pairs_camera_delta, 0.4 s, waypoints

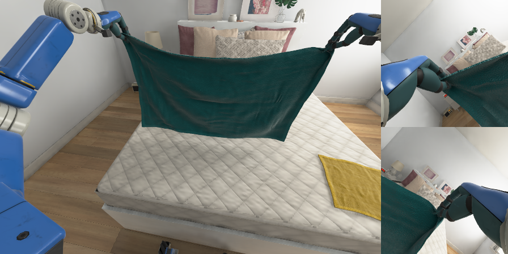R 497 -290 491, 0 14 99, 2 -99 14, 0, tips 13 39 124, 21 47 124, 2 50 125. L -264 -370 581, 19 16 97, -23 97 -12, 0, tips 14 -41 124, 22 -49 125, 4 -48 126. Base. Head 9 41. Camera 665, 0 -75 -66

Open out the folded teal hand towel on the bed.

R: position x=-4 y=-1 z=-1 rotation rx=-0.1 ry=+0.2 rz=-0.4 thumb thumb_x=+7 thumb_y=+37 thumb_z=-20 index index_x=-4 index_y=-23 index_z=-14 middle middle_x=+3 middle_y=-12 middle_z=-7 | L: position x=-4 y=+0 z=+0 rotation rx=+0.0 ry=+0.1 rz=-0.2 thumb thumb_x=+6 thumb_y=-38 thumb_z=-22 index index_x=-4 index_y=+24 index_z=-13 middle middle_x=+2 middle_y=+14 middle_z=-9 | base forward=+7 left=-45 turn_left=+0.3
